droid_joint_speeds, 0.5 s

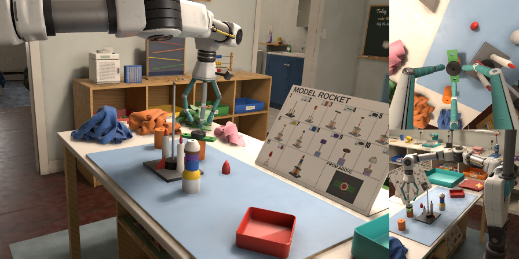R joints 99 23 -106 54 -73 79 30, 698 -96 142, 0 9 -100, -100 2 0, 51, tips 0 -34 199, 26 15 198, -26 15 198. Torso joints 319. Camera -2 -1073 456, 55 79 -27, 83 -56 4

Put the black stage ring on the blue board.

[-0.03, -0.09, 0.00, -0.06, -0.10, 0.06, -0.82, 0.66, 0.000, -0.005, 0.002, 0.011, 0.006, 0.002, -0.011, 0.006, 0.002, 0.000]
